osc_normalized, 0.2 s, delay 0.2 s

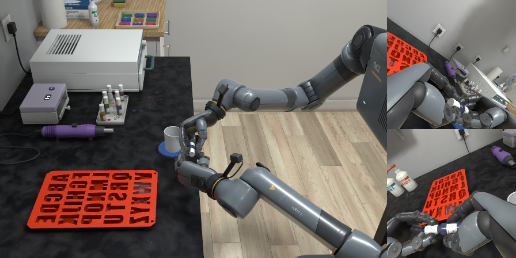R 603 -40 102, 7 86 -50, 96 -20 -20, 0, tips 16 34 123, 24 56 125, 6 44 67, -13 43 59. L 604 -7 123, -1 -99 -16, -100 1 0, 7, tips 16 -31 123, 24 -57 125, 6 -53 124, -14 -42 56. Camera 642 875 808, -4 -82 -57, -100 4 2

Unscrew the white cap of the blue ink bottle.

[0.000, 0.000, 0.000, 0.000, 0.000, 0.000, 0.59, 0.000, 0.000, 0.000, 0.001, 0.009, 0.000, 0.000, 0.000, 0.008, 0.000, 0.000, 0.009, 0.000, 0.000, 0.000, 0.000, 0.000, 0.000, 1.00, 0.005, -0.007, -0.006, 0.000, 0.000, -0.006, 0.000, 0.000, 0.000, 0.000, 0.000, 0.000]
